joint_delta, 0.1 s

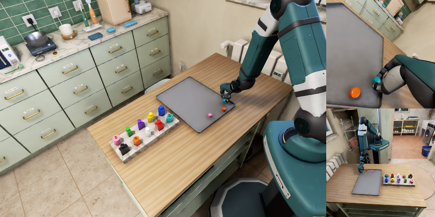R joints 74 39 131 -28 -5, 197 -459 787, -4 -1 -100, 34 -94 0, 8, tips 15 28 124, 16 60 126, 7 43 74. Torso joints 620. Base. Camera 438 335 1550, 9 -69 -72, -100 -4 -9

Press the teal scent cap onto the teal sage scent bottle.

R487455517524495492t501512497i502489496m500500497 B500500500
